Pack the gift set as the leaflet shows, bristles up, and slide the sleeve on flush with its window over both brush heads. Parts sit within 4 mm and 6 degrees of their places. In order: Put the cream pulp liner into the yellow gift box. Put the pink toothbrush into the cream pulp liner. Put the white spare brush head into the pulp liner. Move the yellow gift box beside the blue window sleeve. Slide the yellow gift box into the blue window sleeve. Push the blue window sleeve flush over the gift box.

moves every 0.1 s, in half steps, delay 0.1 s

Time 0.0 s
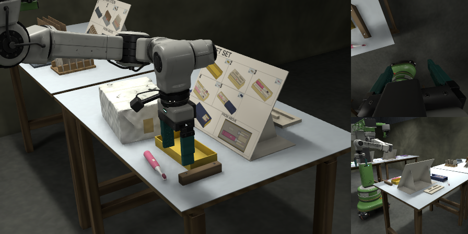C523 R490643519500600500543500410094e462598595

hold
Re503482503
Re507456508
R500498500e509436512
Re508428510
Re508426505
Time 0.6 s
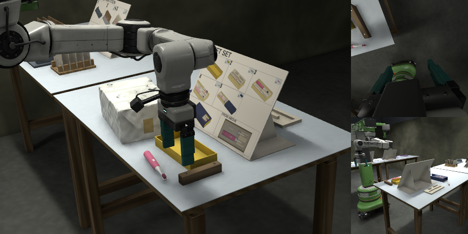C523 R490643519500600500543500410094e463590596

Re508428499
Re507428497
Re504430494
hold
hold
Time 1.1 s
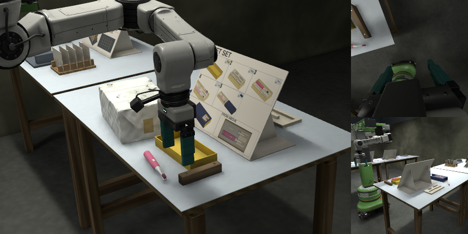C523 R490643519500600500543500410094e465570596

hold
hold
hold
hold
B503503499
B506508499
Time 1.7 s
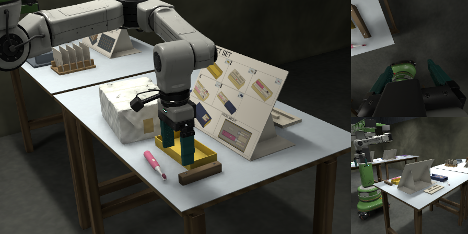C523 R491643519500600500543500410094e465570597

B509513498
B513517497
B516521496
B520526496
B523530495
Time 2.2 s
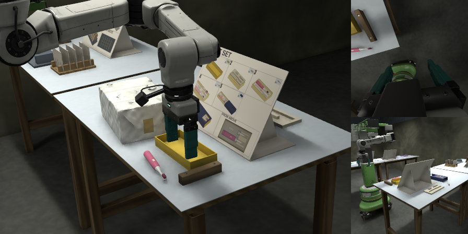C523 R493643528500600500542500409094e468570604

B526534494
B528538493
B531541493
B533543493
B535546492
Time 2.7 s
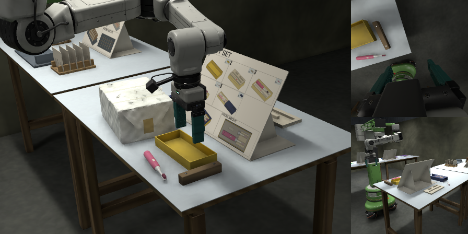C523 R499643551500600500540500408094e477570629

B537548491
B538550491
B539551492
B540552491
B541553491
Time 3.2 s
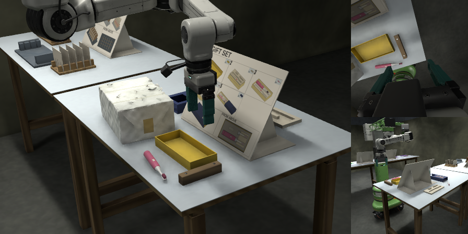C523 R508643579500600500537500407094e488570658

B540553491
B540553491
B540552491
B539551491
B537549492
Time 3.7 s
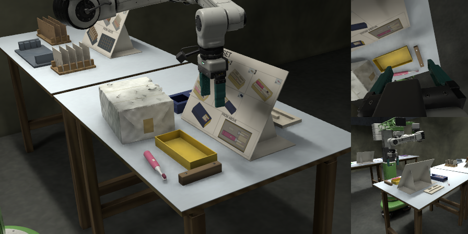C523 R517643605500600500534500406094e498570681

B535547492
B534545492
B532542493
B530539494
B527535494
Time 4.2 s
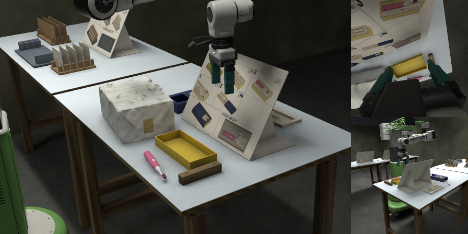C523 R526643629500600500531500405094e510570707

B524532494
B521528495
B518524496
B515519497
B511514497
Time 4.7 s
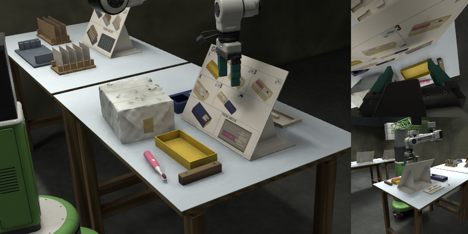C523 R533643644500600500529500404094e518570723

B508510498
B504506499
hold
hold
hold
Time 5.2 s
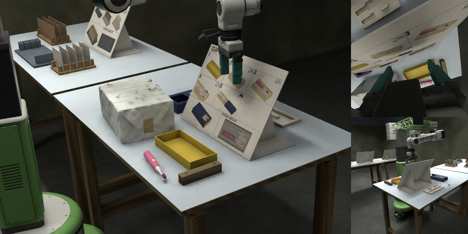C523 R534643648500600500529500404094e521570728

hold
hold
R498480501500494500460
R499458503500488500460
R495438510500476500460
R495430519500466500500e483456522
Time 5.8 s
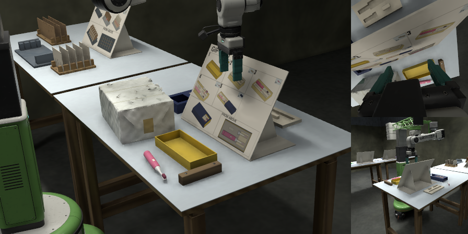C523 R534638648500600500533500406094e520568728

R501436525500464500460e480456525
R515452527500468500460
R541468527500466500465
R566476528501460502500
R588482528501452502500e499492498
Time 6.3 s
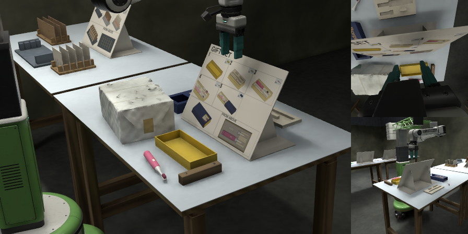C523 R537624654500600500560500420050e516559734

R601486528500448500500e505492490
R607494527499446498500e512500480
R606506526499446498500e517510476
R594528528502448499500e520520473
R581550531502448499500e516532481
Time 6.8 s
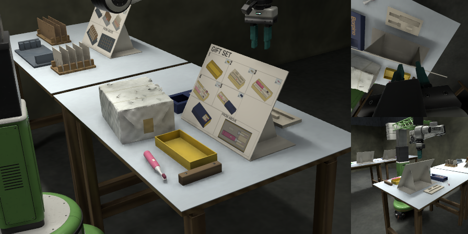C523 R563622661500600500590500455033e518559730

R562574534499448498500e512542491
R545592534499448498500
R526602533501448497500
R511608530501450497500
R503608529499452498500e495554510
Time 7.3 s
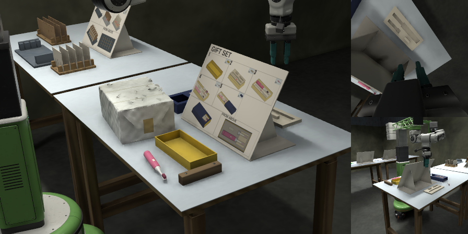C523 R578644671500600500600500506033e520574729

R496608527500454500500
R490600525500458500500
R487594522500464500500
R488576518499472498500e492538507
R488560513499478498500
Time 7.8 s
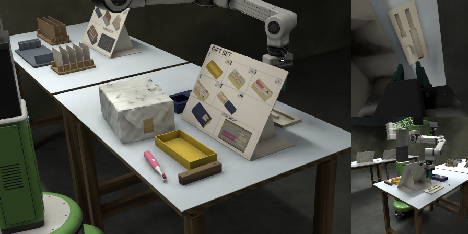C523 R577669677499600500591501541033e519586730

R491542510502484499500
R494528507502490499500
R497512503500496500500
hold
hold
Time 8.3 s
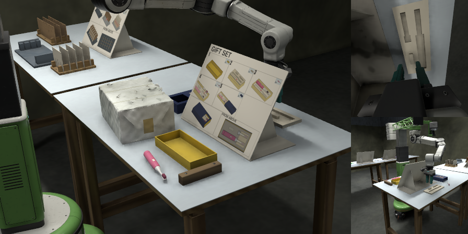C523 R575679679500600500585500552033e517591731

hold
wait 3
R503518503500500500496e501506491
R505538509e501518487
R505554509
R503558507
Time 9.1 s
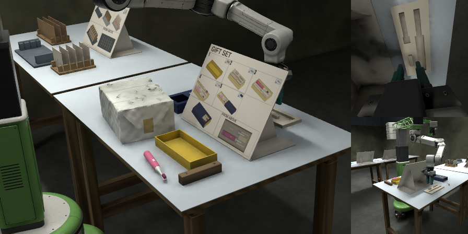C523 R576683680500600500585500552033e517592730

R501544504
R501528502
R500514500
hold
hold
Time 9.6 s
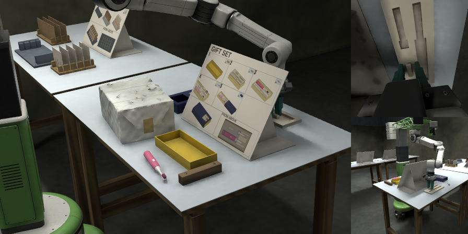C523 R576693681500600500585500552029e517599727

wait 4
R498498501500500500471
hold
R500500500
hold
hold
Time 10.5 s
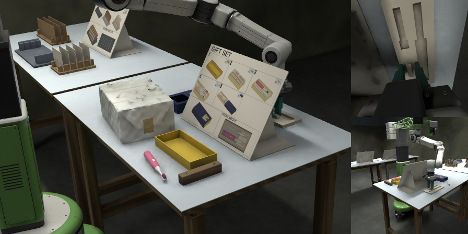C523 R576693681500600500585500552024e517599727

hold
hold
hold
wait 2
R500478500
R500456500500502500500
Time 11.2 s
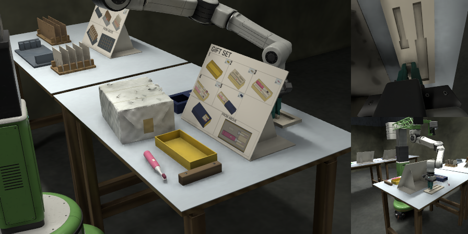C523 R576693681500600500585500552013e517599727

R500426500500512500500e505450518
R500406500500524500500e502438523
R500390500500536500500e500432523
R498388501500544500500e496434523
R498384501501548502500e495432519
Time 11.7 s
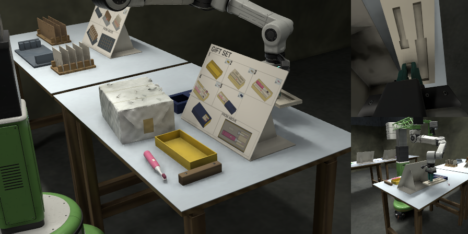C523 R576670681501600500594499534013e517587732

R499384503501550502500e495432515
R498386505501554502500e492438514
R497386503500556500500e492440512
R495386504500556500500e489440511
R493388503500556500500e488442509
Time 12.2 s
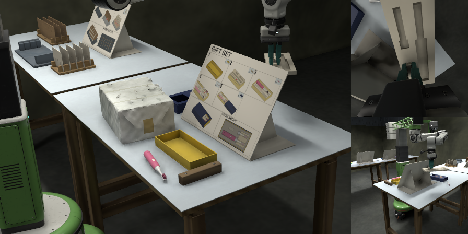C523 R576640682501600500599499486013e515570737

R481398495501556502500e488446507
R466410483501556502500e486450508
R443430468500558500500e486460508
R424446454500558500500e488470507
R413464441501560502500e493480503
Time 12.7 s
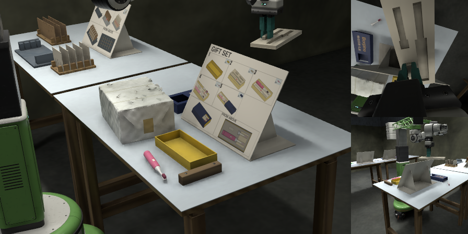C523 R566617678501600500579499438013e511556739

R409478436501560502500e499484496
R406492433500562500500e503492492
R405498432498560501500e510502488
R406506433499560503500e516506481
R406514433501560502500e522508474
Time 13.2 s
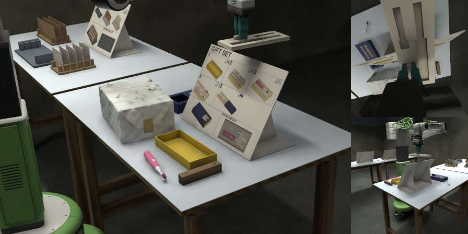C523 R542613661500600500534500406013e511553738

R407524435500558500500e526510467
R408532439498558501500
R408542445499558503500
R412552450500556500500
R414562456500554500500e533532442
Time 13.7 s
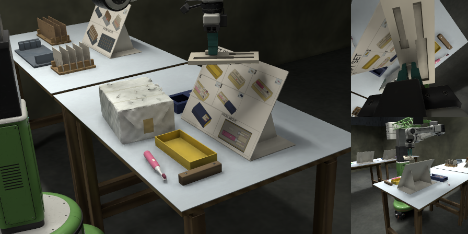C523 R518622645500600500481500402013e518557729

R418568461500554500500e532534438
R421574466500552500500e531542441
R424580469498550501500e527550436
R430584475500548500500
R434588478500546500500
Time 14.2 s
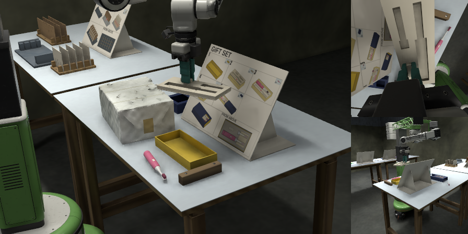C523 R497641636500600500438500421013e527567713

R435592482500544500500
R439594485500540500500
R444590489500528500500e504564445
R450584492500516500500e500560451
R459572494500508500500e496556463
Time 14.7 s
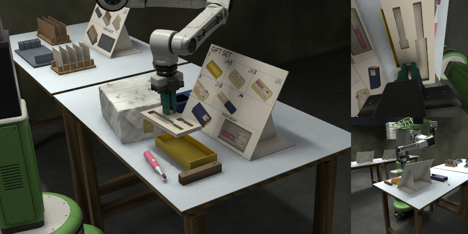C523 R481666632500600500416500446013e530584696

R468560495e494550474
R480540497e494536485
R487526499e497522493
R494512500e499508496
hold
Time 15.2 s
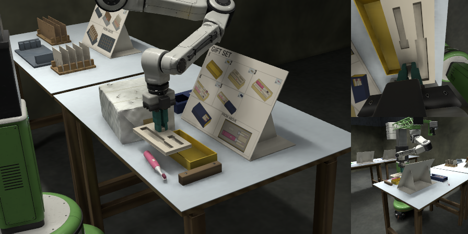C523 R475678631500600500414500448013e529596689

hold
hold
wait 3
R518500502500500504500
R539502506498500507500
R562506510498500511500
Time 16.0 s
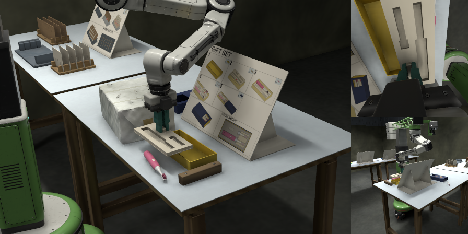C523 R478678631499600500415499448013e529595691

R573508512498500511500
R568508510497500510500e495478553
R550512508498500507500
R529516504500500504500
R513520501
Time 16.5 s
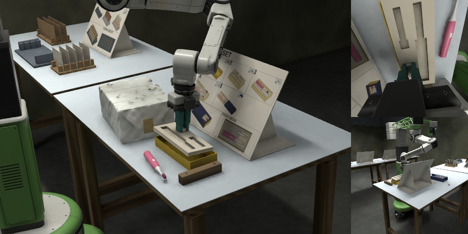C523 R493681634490600499415491448013e528591705

R508514499
R507506497
R506504498501500497500
R502506499500500496500
R502508499500500494500
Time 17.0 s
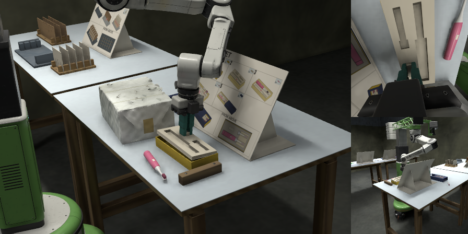C523 R495684634491600499415492448013e527592705

R500508500
R500508500500500496500
R500508500500500494500
R500512500500500494500
R500514500500502494500
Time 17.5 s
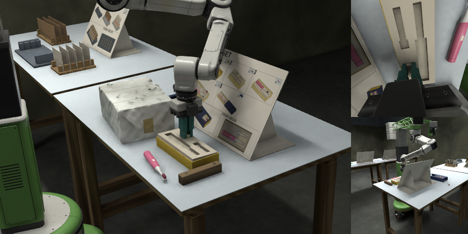C523 R495686634496600499414496448013e527593704

R500516500500502494500
R498518501500500494500e501506485
R498518501
R500516500
R500510500
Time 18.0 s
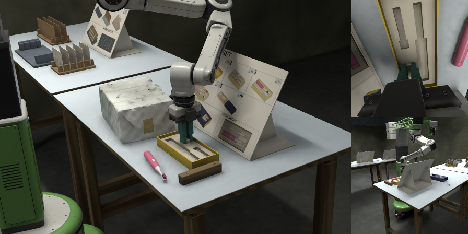C523 R495691634500600499414499449013e527595701

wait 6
R500500500500500500517
hold
hold
hold
hold
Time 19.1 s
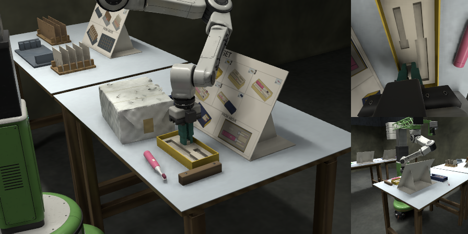C523 R495692634500600499414499449019e527596701

hold
hold
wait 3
R500482500
R497462499
R493446494500502500500
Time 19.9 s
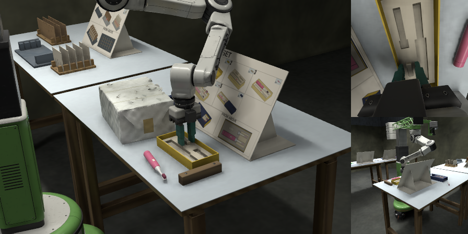C523 R495691634500600499414499449030e527596702

R484444487500504500500
R471458475502506499500e511480462
R457476461502508499500e510496438
R441488448501512502500e505512419
R429494439501514502500
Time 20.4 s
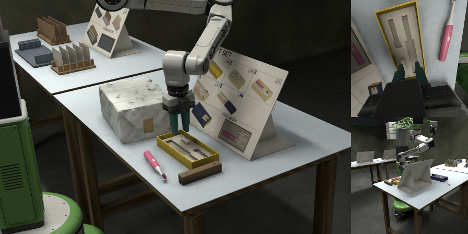C523 R490680629500600499412500452030e529591695

R428498436502514499500
R432498440502512499500
R443498451500508500500
R454496460500506500500e488510436
R470498471
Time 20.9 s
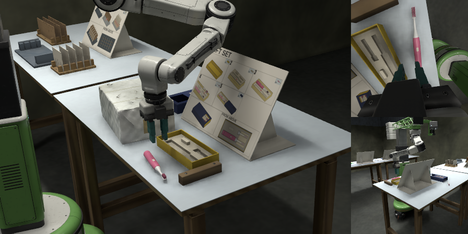C523 R472679613500600500407500462030e527597671

R480498482500502500500
R490500491
hold
hold
hold
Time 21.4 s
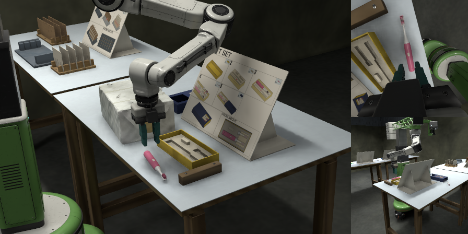C523 R468678609500600501407500464030e526599663

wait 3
R499514503498502501505
R499530503
R499546503
R499554503e491526499
R499552503
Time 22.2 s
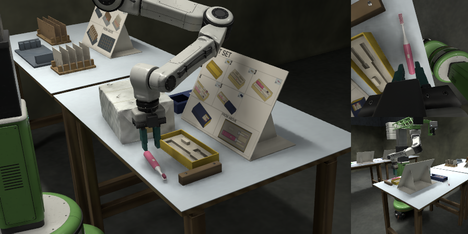C523 R467684609499600500406499465030e525602664

R498542501
R500530500
R500520500
R500510500
hold
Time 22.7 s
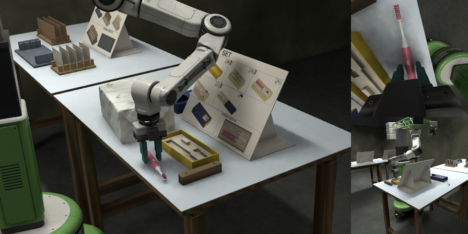C523 R467694610499600500406499465035e523607664

hold
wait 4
R500500500499500498465
hold
hold
hold
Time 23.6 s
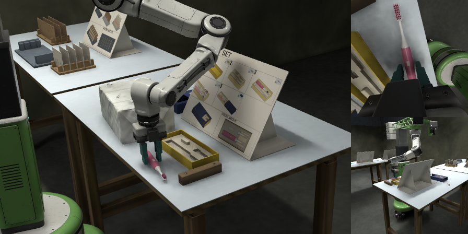C523 R467695609500600499406500465033e523608664

hold
hold
hold
hold
R500482500
R500462500
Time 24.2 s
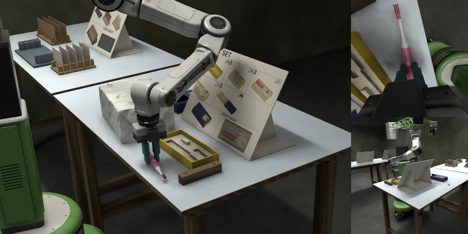C523 R467695610500600500406500465021e523608664

R503442501e513466501
R504432505e517456504
R512436515501496502500e518456519
R521454526501492502500
R532478539500490500500
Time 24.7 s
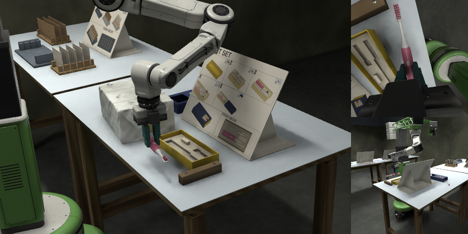C523 R469680612500600499407500463021e526599666

R542496548500488500500
R551506553502486499500
R557508553502484499500e507484581
R550508547500486500500e504480571
R540508538501490502500e502484561
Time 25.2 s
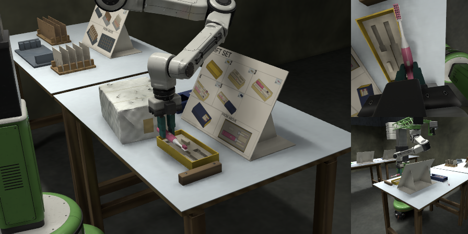C523 R482679624500600500412500452021e529595684

R529506525
R519504516500498500500
R509502507
hold
hold
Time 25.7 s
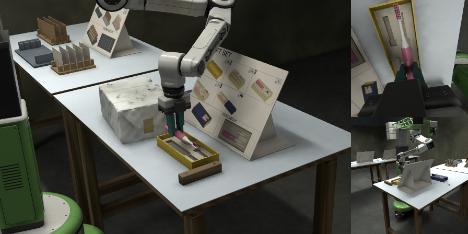C523 R487681629499600500414499449021e529592695

hold
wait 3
R498516501
R498534501502498499500
R498544501
R500542500
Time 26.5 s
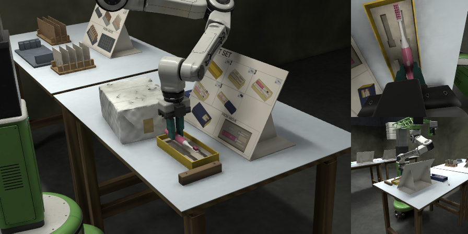C523 R487685629500600501414500448021e529595694

R500534500
R500524500
hold
R500502500
hold
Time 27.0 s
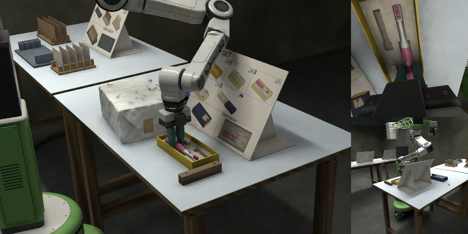C523 R487692629500600501414500448021e527600694

hold
hold
hold
hold
R500500500500500500510
R500500500500500500508
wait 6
Re498506505
Re489528521
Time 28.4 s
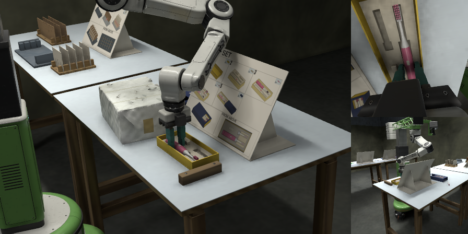C523 R487692629500600501414500448029e527600694

Re479548534
Re473556536
Re471554535
R500490500e473548530
R500472500e483526522
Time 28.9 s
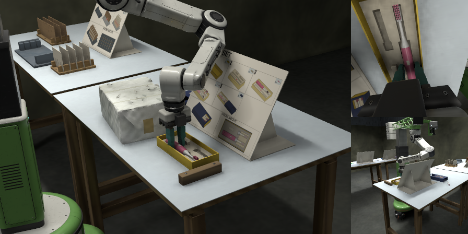C523 R487692630499600501414500448029e522611701

R501448502
R502420506
R509408513
R516412526
R524428540
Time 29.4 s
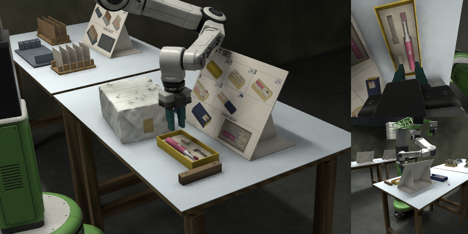C523 R488674631500600500414500448029e522609706

R535446553e498446567
R546454564500498500500
R553448572500492500500
R556438573500488500500
R559432569500486500500
